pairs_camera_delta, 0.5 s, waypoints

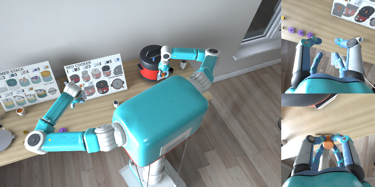R 166 -140 1529, 0 59 81, 68 59 -43, 20, tips 0 -15 123, 17 0 123, 0 18 122, -17 0 122. L -396 41 1261, -24 27 93, 20 -93 32, 48, tips 0 31 123, 30 0 123, 0 -31 123, -31 0 123. Base. Camera 1356, -1 -59 -80

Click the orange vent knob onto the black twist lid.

R: position x=+3 y=-156 z=+5 rotation rx=+0.2 ry=+5.5 rz=+6.6 grip=-14 thumb thumb_x=+0 thumb_y=+17 thumb_z=-11 index index_x=-25 index_y=+0 index_z=-16 middle middle_x=+0 middle_y=-25 middle_z=-15 ring ring_x=+24 ring_y=+0 ring_z=-14 | L: position x=+0 y=+0 z=+0 grip=+1 thumb thumb_x=+0 thumb_y=+0 thumb_z=+0 index index_x=+0 index_y=+0 index_z=+0 middle middle_x=+0 middle_y=+0 middle_z=+0 ring ring_x=-1 ring_y=+0 ring_z=+1 | base forward=+0 left=+0 turn_left=+0.0
